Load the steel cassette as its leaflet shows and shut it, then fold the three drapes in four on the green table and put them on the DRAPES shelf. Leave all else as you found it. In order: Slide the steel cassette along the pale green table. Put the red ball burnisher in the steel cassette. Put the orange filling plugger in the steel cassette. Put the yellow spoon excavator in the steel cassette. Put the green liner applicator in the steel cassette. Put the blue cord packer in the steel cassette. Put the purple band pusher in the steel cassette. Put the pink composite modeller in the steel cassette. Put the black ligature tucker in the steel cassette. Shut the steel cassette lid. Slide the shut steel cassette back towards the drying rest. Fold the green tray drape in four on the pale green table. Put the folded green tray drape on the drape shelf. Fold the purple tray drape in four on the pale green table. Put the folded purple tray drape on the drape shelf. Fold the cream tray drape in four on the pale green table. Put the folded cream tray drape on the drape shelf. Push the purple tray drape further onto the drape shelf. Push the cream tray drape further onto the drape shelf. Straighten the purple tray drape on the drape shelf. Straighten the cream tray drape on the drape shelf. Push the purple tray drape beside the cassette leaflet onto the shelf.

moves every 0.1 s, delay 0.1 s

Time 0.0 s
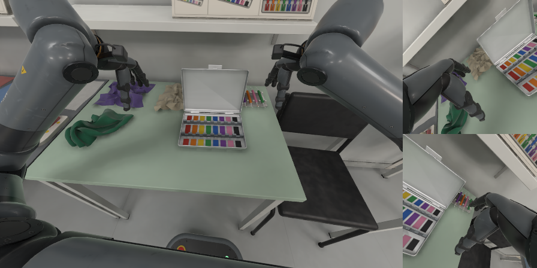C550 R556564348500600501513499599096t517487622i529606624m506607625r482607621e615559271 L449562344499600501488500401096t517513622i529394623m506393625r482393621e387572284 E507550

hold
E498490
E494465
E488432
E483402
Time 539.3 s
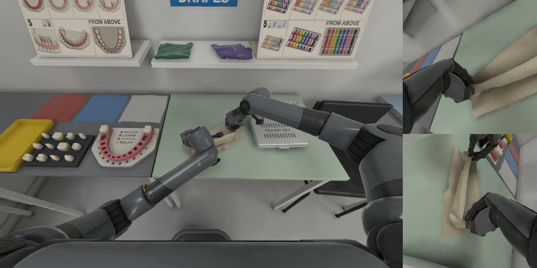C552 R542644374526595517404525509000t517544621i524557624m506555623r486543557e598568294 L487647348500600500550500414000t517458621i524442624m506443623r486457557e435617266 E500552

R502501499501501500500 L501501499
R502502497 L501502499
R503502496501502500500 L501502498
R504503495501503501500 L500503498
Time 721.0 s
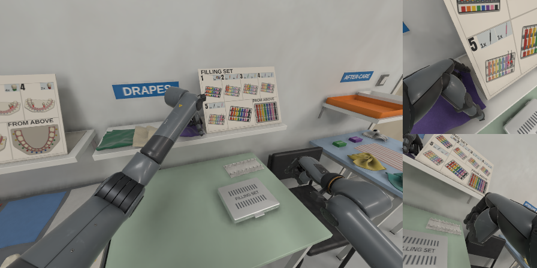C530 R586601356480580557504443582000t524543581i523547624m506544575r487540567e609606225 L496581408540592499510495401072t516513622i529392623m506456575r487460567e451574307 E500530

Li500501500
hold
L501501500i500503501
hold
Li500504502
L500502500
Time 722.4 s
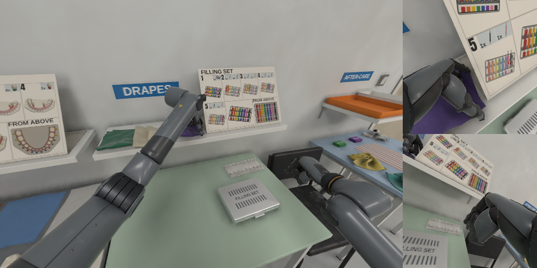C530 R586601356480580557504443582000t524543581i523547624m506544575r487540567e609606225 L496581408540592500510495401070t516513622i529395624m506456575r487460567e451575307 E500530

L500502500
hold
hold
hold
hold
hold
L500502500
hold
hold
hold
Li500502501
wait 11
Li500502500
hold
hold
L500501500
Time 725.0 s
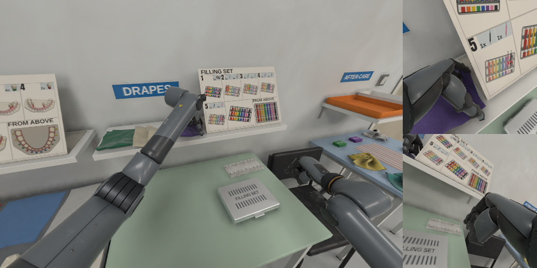C530 R586601356480580557504443582000t524543581i523547624m506544575r487540567e609606225 L496581408540592499510495401070t516513622i529395623m506456575r487460567e451574307 E500530

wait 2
Li500503501
Li499505501
Li499506502
Li499507502
Li499508502
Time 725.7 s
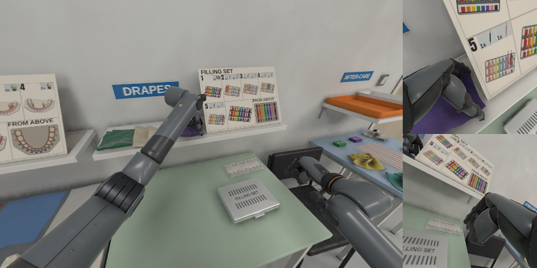C530 R586601356480580557504443582000t524543581i523547624m506544575r487540567e609606225 L496581408540592499510495401069t516513622i529397624m506456575r487460567e451574307 E500530

Li499508502
L500499500500500500500i499507502
L500498500i499507501
L499494500499500500500i499505501e494492503
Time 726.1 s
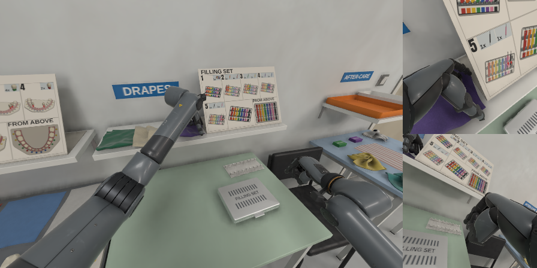C530 R586601356480580557504443582000t524543581i523547624m506544575r487540567e609606225 L496580408540592500510495401066t516513622i528404626m506456575r487460567e451574307 E500530

L497489499e491490503
L493484499502501501500i501493499
L491481498505503502500i501489498
L487480499508505503500i501489497
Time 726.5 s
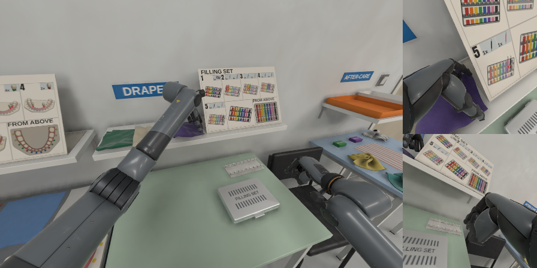C530 R586601356480580557504443582000t524543581i523547624m506544575r487540567e609606225 L494575408539592501509497400066t516513622i528404626m506456575r487460567e448572308 E500530

L485480499510506503500i501493498
L483480499511506503500
L484482499512507504500
L485486499513507504500
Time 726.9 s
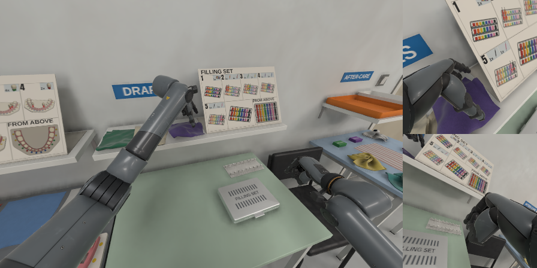C530 R586601356480580557504443582000t524543581i523547624m506544575r487540567e609606225 L487567408535593512500513401071t516513622i529394624m506456575r487460567e442574308 E500530

L489489498512506503500
L493493498508504502500
L497498500504502501500
L499500500
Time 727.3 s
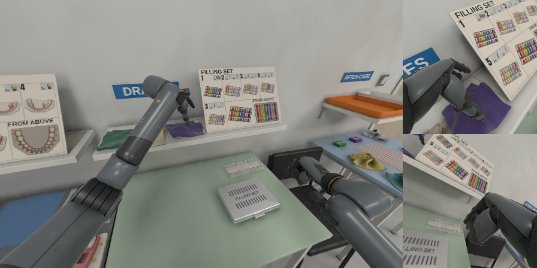C530 R586601356480580557504443582000t524543581i523547624m506544575r487540567e609606225 L483562408532592523492527404071t516513622i529394624m506456575r487460567e437578306 E500530

hold
hold
L500500500
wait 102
L500500501499499500500i500501500
L500501501499497499500t501499501i500502501
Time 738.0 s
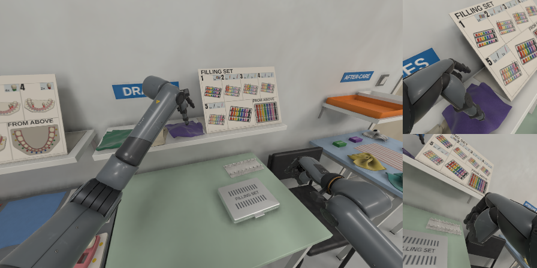C530 R586601356480580557504443582000t524543581i523547624m506544575r487540567e609606225 L483563408532592523491527404071t516513622i529394624m506456575r487460567e436578306 E500530

L500502502498496498500
L500503503498494497500t500497501i500503501
L499503504497492497500t500498501i500502501
L499504505497491496500t500498501i500502501
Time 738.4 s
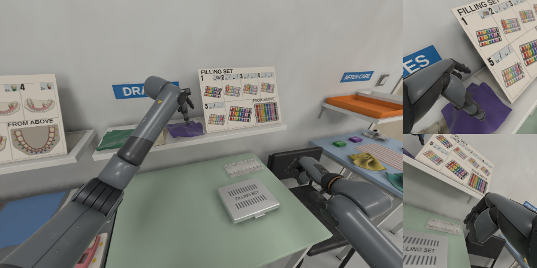C530 R586601356480580557504443582000t524543581i523547624m506544575r487540567e609606225 L483563409533592523498525403069t517511622i529396624m506456575r487460567e437578306 E500530

L500503505497491496500
L500503504496491496500i500502500
L500503504496491496500t500497501i500504501
L499504505497490496500i500502500
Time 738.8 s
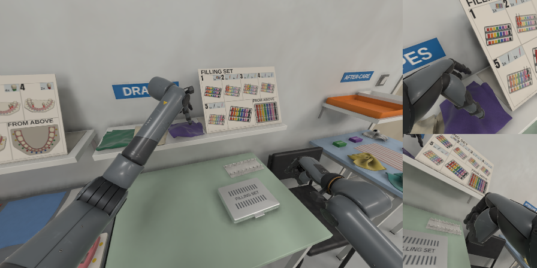C530 R586601356480580557504443582000t524543581i523547624m506544575r487540567e609606225 L483565411535591523513519403065t517509623i529399625m506456575r487460567e440577307 E500530

L499504505497490496500t500494502i500503501
L500504505496491496500t500498500i500500499
L500503505497491496500t500498500i500502500
L500504504497490496500t500494501i500506501m500500497r500500498
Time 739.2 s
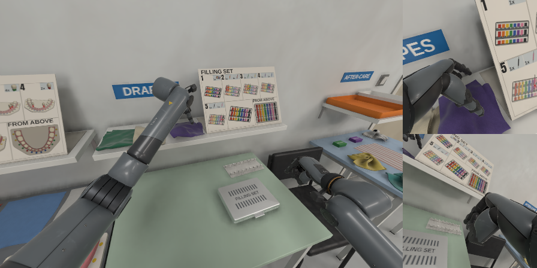C530 R586601356480580557504443582000t524543581i523547624m506544575r487540567e609606225 L483567413538590523528512405059t517505624i528402626m506456575r487460567e443575307 E500530

L499504504496490496500t500499500i500502500m500501500r500500499
L500504505496491496500i500502499m500500501r500500501
L500504505497491496500t499501499r500500501
L502506506497491496500i500501500m500499500
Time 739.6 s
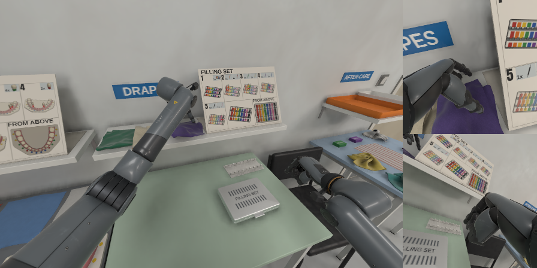C530 R586601356480580557504443582000t524543581i523547624m506544575r487540567e609606225 L483568415540588524542505409055t517503624i528406626m506457574r487460566e446573308 E500530

L504507507497491496500t500491501i500508501m500500497r500500498e505490503
L506508508496490496500t500498499i500504500m500500499r500501500e505486503
L506509509496490497500t500498499m500500501r500500501e510485502
L509509510497491496500t500500499i500501499r500500501
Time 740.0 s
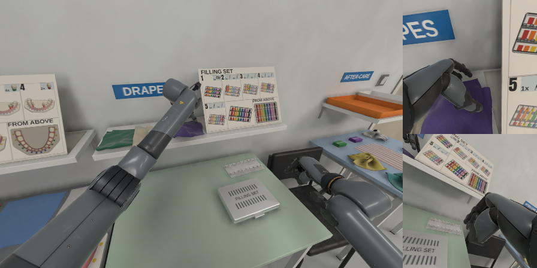C530 R586601356480580557504443582000t524543581i523547624m506544575r487540567e609606225 L484571418542587525555497416047t517498625i527412626m506456573r487460566e449569309 E500530

L509509510498492496500t499500500i500501500
L508508507498493497500t500494500i500506500m500500499r500500499
L505505505498495498500t500498500i500501500m500501500r500499500
L503503504499497499500t501497500i500504500r500499500
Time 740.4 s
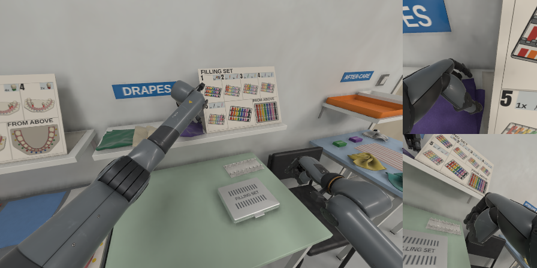C530 R586601356480580557504443582000t524543581i523547624m506544575r487540567e609606225 L488575422544586526564490424047t516498624i527413625m506456575r487460567e456563309 E500530

L501502502t500499500i500498500m500500501r500500501
L501501500500499500500
L500500500
hold
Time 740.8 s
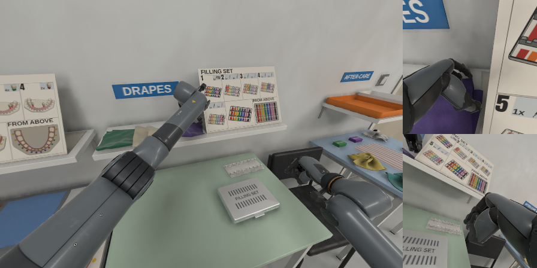C530 R586601356480580557504443582000t524543581i523547624m506544575r487540567e609606225 L489576423544586527566489426043t517495624i527414625m506456575r487460567e459560309 E500530

hold
L500500500r500500499
L500502500
L501504501
L500505501
